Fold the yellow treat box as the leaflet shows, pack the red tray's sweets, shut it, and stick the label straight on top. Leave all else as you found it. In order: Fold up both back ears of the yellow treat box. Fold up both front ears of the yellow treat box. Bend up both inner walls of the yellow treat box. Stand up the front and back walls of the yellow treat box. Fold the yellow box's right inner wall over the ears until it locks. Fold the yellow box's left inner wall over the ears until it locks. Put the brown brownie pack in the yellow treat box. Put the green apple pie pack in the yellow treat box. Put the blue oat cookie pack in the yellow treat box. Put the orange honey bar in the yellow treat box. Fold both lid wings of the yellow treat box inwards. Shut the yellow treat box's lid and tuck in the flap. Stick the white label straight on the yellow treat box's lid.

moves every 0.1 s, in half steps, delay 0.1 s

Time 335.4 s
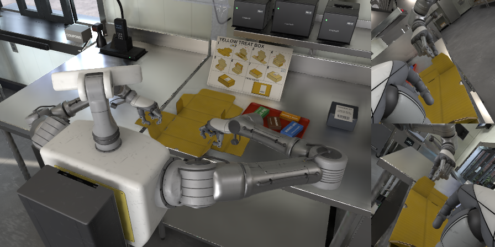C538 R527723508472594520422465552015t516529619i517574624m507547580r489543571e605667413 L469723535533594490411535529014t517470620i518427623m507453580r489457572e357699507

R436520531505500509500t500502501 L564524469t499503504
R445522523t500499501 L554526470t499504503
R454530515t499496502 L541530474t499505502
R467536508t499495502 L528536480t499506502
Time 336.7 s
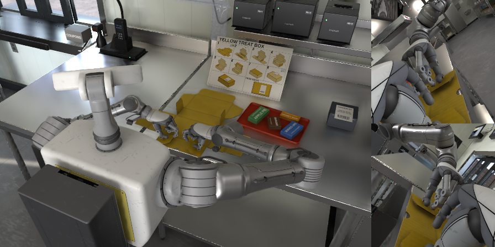C538 R509736516465591523424458550014t516530622i517574624m507547580r489543571e598682425 L486736527540591487414542527015t516471621i518427623m507453580r489457572e368712504

R535426482499500496500t499495501 L464426517501498504500
R553406481495500488500 L452406527505500512500
R563416486488500484500t500502500 L450416540505502517500t501498499
R580442505487500482500t501503499 L454442566506500522500t501497499
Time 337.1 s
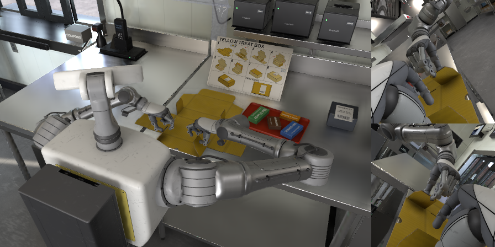C538 R516725514468592522423461551020t515524623i517574624m507547580r489543571e602672422 L480725531537592489412539527019t515476623i518427623m507453580r489457572e364704508

R595472522487500482500e506452500 L458474587505500520500
R604500525489500485500e501478501 L456502594505500517500
R604516519492502488500t500501500e502498496 L449518592504498513500
R601528511495502491500e502510493 L443526587504498510500
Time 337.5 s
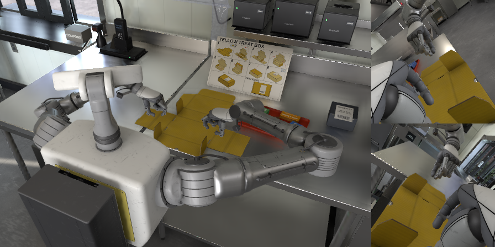C538 R534718517479597514419475554017t516527622i517574624m507547580r489543571e604661420 L471718547524597492408526529017t516473622i518427623m507453580r489457572e364693514

R603532506496502493500e502514490 L441530584502496509500
R603534506496502493500 L442534582504496507500
R600538506496504493500 L444540581504496507500
R586556506496504493500 L450556570504498507500
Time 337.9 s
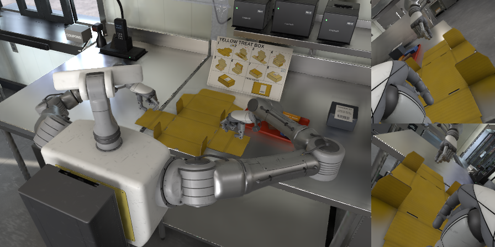C538 R556725519484598511419480555017t516527622i517574624m507547580r489543571e605664418 L459725565519598494406520527017t516473622i518427623m507453580r489457572e366690516

R568566503 L459566553503498506500
R538548500 L477548529
hold
hold
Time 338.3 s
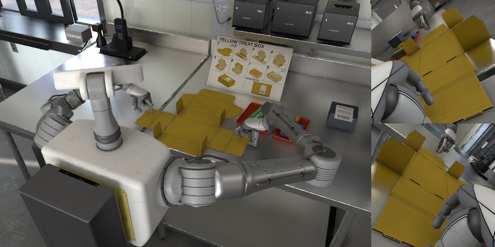C538 R570737520486599509420483557017t516527622i517574624m507547580r489543571e604670418 L451736577516599495405517526017t516473622i518427623m507453580r489457572e370692517

R497496497499500499500 L499496496501500501500
hold
R499500499
R499502499 L501500499
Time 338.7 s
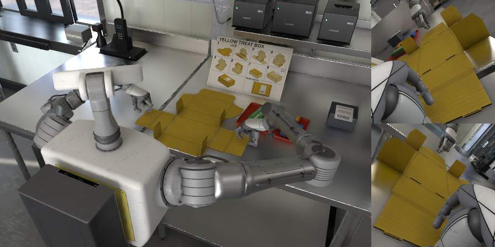C538 R570736520487599509419484557017t516527622i517574624m507547580r489543571e603670419 L450736577515599496405516526017t516473622i518427623m507453580r489457572e370692517

R499506499 L500506497
R499512499 L503514497
R497518497e495508510 L503518497
R496518498 L504518499
